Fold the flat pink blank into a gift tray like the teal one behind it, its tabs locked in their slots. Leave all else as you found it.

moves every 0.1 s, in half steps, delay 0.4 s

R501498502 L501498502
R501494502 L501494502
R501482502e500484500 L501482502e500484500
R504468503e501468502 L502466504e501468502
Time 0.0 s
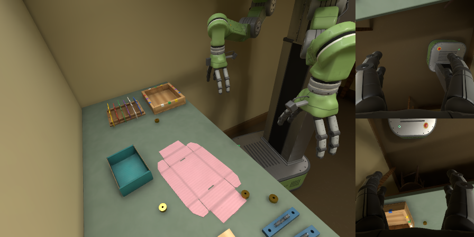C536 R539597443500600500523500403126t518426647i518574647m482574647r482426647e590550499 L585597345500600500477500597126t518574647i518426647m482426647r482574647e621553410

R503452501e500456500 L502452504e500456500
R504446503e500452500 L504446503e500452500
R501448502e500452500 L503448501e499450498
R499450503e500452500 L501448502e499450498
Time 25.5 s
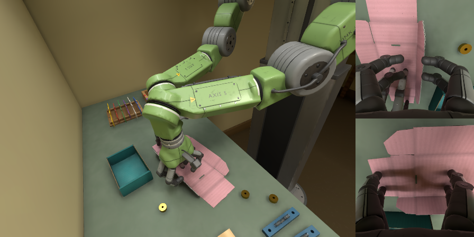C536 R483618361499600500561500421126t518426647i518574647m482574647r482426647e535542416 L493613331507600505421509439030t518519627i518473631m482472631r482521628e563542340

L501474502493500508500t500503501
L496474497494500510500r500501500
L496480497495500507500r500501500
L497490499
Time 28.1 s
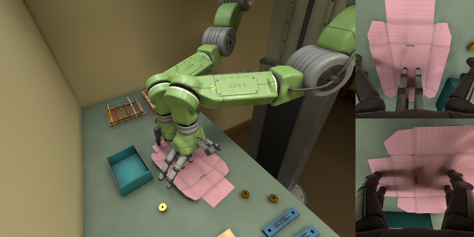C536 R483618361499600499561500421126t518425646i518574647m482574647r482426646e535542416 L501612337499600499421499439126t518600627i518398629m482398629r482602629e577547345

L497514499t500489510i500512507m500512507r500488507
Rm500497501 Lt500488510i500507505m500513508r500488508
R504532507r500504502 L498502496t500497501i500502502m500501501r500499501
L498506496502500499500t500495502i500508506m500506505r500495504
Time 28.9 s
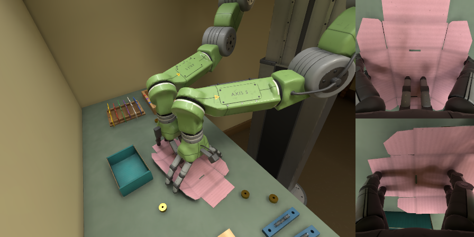C536 R483618361499600500561500421126t518426647i518574647m482574647r482426647e535542416 L502620338498600499421498439126t518594633i518402631m482403632r482596632e578548345

L497506495503498501500r500488507
Rt501505501 L497506495i500516509m500514508
Rr500504501 L497506495503500501500
L497504495504500503500i500515508
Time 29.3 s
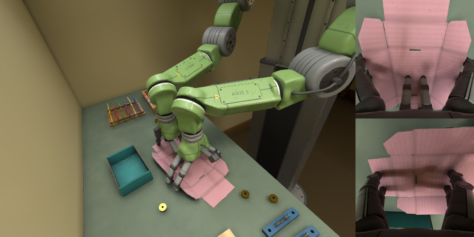C536 R483618361499600500561500421126t518426647i518574647m482574647r482426647e535542416 L502619339498600501421499439126t518588636i518406634m482406634r482593635e579548345

Ri500484505 L497504495
Rm500497501 L499502494503500501500t500498501
Rt500505502 L499502494504500503500t500497502r500491505
L499502494i500509505
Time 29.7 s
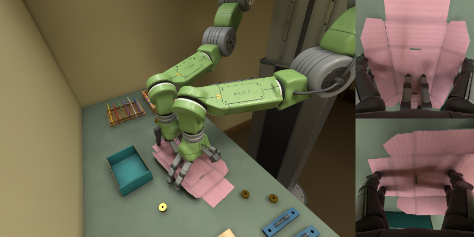C536 R483618361499600499561500421126t519426646i518574647m482574647r482426647e535542416 L502618339497600503421500439126t518586637i518409636m482409636r482589637e579548345

L500502496502500504500m500507504
L500500496504500503500
L499500494
L497500495t500493504i500518507m500516506r500484506
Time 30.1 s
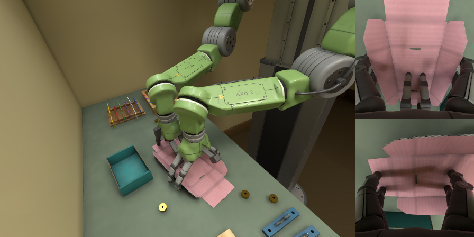C536 R483618361499600499561500421126t519426646i518574647m482574646r482426646e535542416 L502617338495600506421500438126t518583639i518414639m482414639r482585640e580548344

L497500495501500502500t500488507i500518507m500517506r500483506
Li500517506m500516505r500485505
Lt500483507i500522508m500521507r500478507
Lt500484506i500520507m500518506r500480507
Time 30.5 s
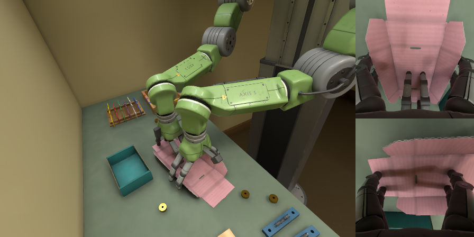C536 R483618361499600500561500421126t519426646i518574647m482574646r482426646e535542416 L502616338494600507421500438126t518582640i518417641m482417641r482583641e581548344

Lt500485504m500514505r500482506
Rr500504502 L496500497t500490501i500513502m500513503r500487503
Lt500493499i500512501m500512502r500490501
Li500512501m500512501r500490501
